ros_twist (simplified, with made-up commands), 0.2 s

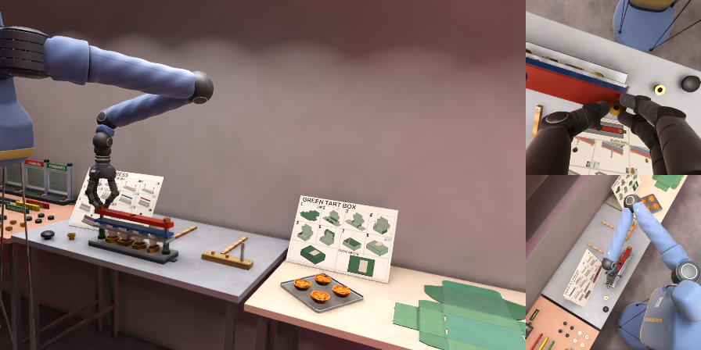R 488 -201 978, 0 0 -100, -8 100 0, 12, tips 0 -17 176, 15 19 178, -15 18 178. Base. Camera -900 -1172 1419, 96 20 -17, 22 -97 7

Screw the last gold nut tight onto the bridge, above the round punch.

twist: {linear: {x: -0.007, y: 0.004, z: -0.001}, angular: {x: 0.00, y: 0.00, z: -1.75}}
gripper: {position: 0.000}
thumb: {thumb_x: 0.000, thumb_y: -0.037, thumb_z: 0.028}
index: {index_x: 0.000, index_y: 0.024, index_z: 0.015}
middle: {middle_x: 0.000, middle_y: 0.025, middle_z: 0.019}
cmd_vel: {linear: {x: 0.000, y: 0.000}, angular: {z: 0.00}}
